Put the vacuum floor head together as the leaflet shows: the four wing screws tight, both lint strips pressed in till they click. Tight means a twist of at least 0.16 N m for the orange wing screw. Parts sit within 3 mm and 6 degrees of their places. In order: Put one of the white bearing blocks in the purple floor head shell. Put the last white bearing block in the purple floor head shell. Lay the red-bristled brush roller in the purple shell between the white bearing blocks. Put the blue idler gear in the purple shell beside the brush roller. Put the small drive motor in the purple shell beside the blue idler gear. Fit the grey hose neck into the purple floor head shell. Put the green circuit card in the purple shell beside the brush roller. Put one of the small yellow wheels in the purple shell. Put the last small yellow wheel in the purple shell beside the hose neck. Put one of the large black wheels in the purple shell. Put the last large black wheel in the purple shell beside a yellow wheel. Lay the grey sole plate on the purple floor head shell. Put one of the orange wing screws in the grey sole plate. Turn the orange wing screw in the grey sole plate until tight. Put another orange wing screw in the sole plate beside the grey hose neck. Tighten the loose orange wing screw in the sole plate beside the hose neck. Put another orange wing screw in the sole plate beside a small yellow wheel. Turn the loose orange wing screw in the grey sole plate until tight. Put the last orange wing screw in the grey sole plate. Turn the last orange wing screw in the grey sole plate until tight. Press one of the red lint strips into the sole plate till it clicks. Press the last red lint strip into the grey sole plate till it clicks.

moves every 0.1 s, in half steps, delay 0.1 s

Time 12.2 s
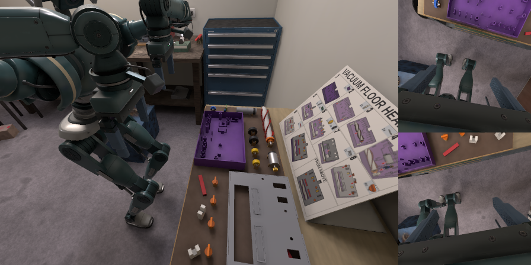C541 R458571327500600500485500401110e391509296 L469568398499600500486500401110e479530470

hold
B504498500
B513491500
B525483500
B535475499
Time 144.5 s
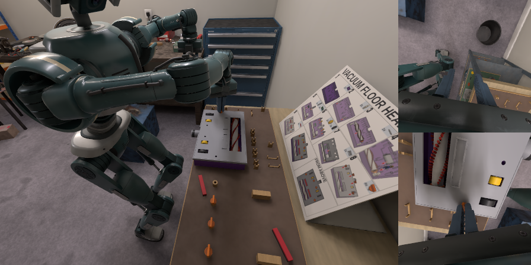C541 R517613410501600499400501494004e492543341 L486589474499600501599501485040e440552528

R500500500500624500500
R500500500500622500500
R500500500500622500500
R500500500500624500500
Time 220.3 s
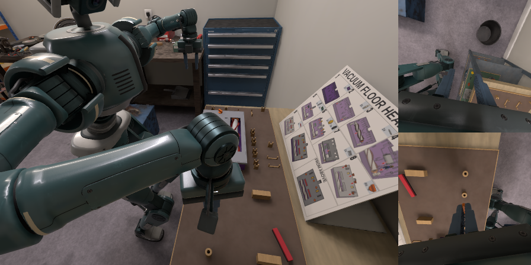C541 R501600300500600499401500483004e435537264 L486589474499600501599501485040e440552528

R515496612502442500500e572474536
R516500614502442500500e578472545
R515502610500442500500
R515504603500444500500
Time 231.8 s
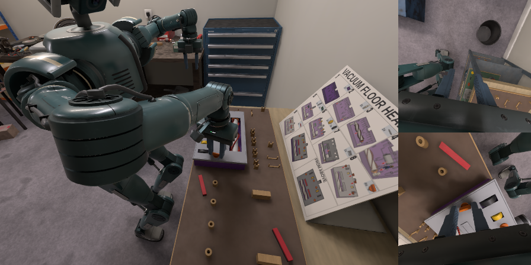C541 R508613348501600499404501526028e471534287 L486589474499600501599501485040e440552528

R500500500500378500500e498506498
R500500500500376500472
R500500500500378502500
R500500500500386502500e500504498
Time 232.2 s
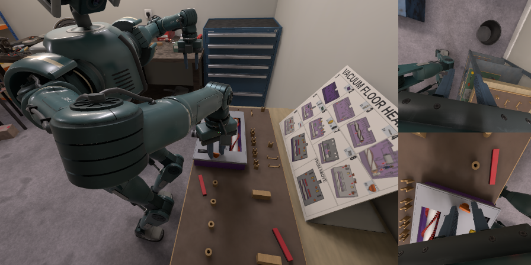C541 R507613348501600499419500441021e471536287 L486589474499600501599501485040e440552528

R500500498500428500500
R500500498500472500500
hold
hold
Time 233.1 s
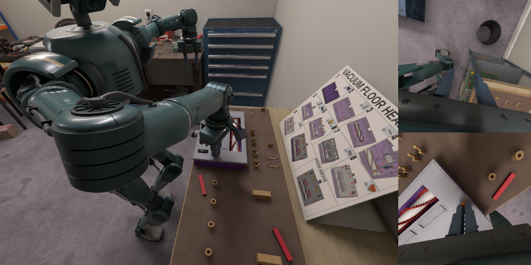C541 R507613348500600500425500434004e471536286 L486589474499600501599501485040e440552528

R500500500500622500500
R500500500500624498500
R500500500500624498500e501492504
R500500500500622500500
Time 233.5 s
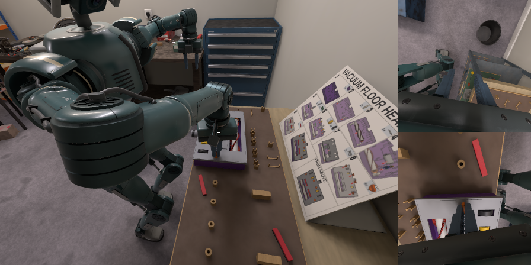C541 R507613348501600499402501518004e471534287 L486589474499600501599501485040e440552528

R500500500502622500500
R500500500500622498500e500492502
R500500500500622498500
R502500500502622498500e499486504
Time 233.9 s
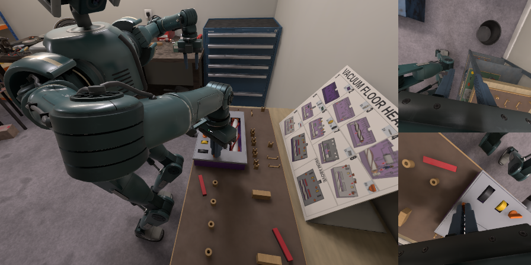C541 R507613348500600499452501588004e471532288 L486589474499600501599501485040e440552528

R502500500502622498500
R502500500500622498500
R502500500500606498524
R500500500500524498500
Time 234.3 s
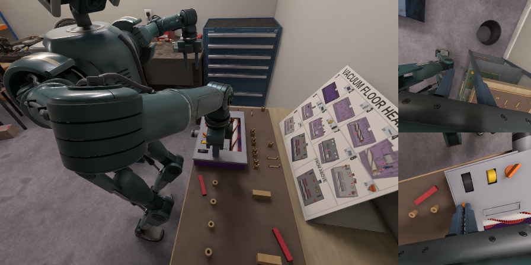C541 R507613348500600500535500594006e471531288 L486589474499600501599501485040e440552528

R500500500500432500500e500500500
R500500500498386500500
R500500500498376500500
R500500500500378500500
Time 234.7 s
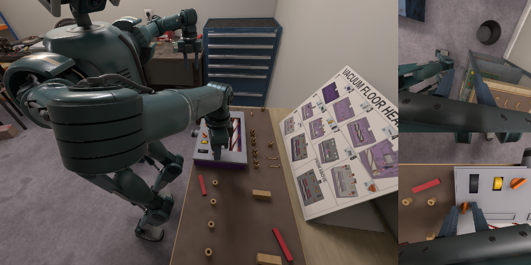C541 R508613348501600499482501598028e471531288 L486589474499600501599501485040e440552528

R500502498500378500500e498506498
R500500500500376500500
R500500500498376500500
R500500500498378500500
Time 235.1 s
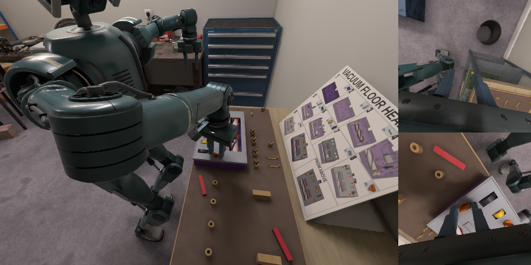C541 R508613348501600499407501536028e471534287 L486589474499600501599501486040e440552528

R498500500498380502500e500504498
R500500500500376502500
R500500500500378502472
R500502498500376500500e498504498
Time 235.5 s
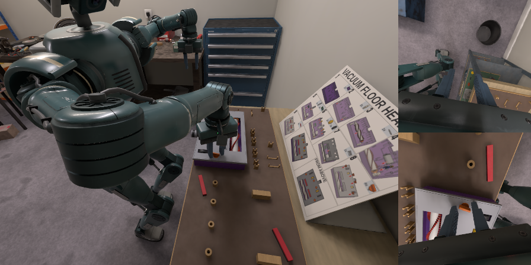C541 R507613348500600499413500451026e471535287 L486589474499600501599501485040e440552528

R500500500500392500500
R500500500500476500500
R500500500500568500500
R500500500500614500500
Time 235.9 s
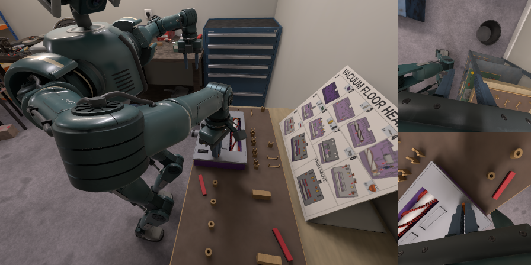C541 R508613348501600499432500427004e471536286 L486589474499600501599501485040e440552528

R500500500500622500500e501490504
R500500500500622498500
R500500502500624498500
R502500502500622498500e501488504
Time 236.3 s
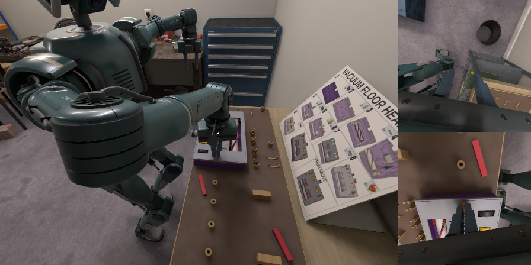C541 R507613348500600499402501517004e471534287 L486589474499600501599501485040e440552528

R502500502502624498500
R502500500502624498500
R502500500502624498500
R502500500500622498500e500492502
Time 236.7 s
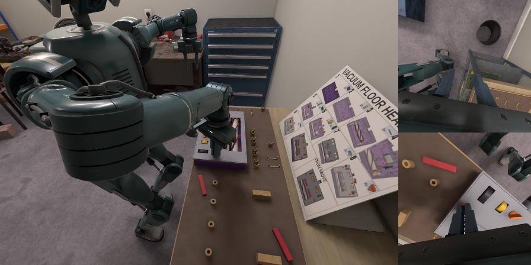C541 R507613348500600499452501588004e471533288 L486589474499600501599501485040e440552528

R502500500500624498500
R502500500500624498500e499486504
R502500500500614498500
R502500500500574498500
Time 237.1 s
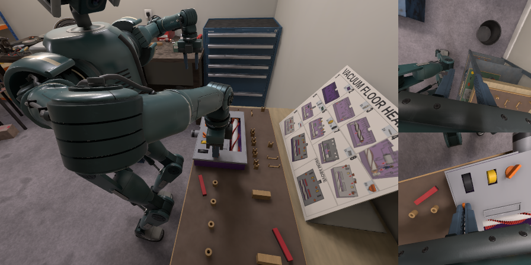C541 R507613348500600499528501596004e471531288 L486589474499600501599501485040e440552528

R502500500500526498500
hold
hold
R502500498498450498524
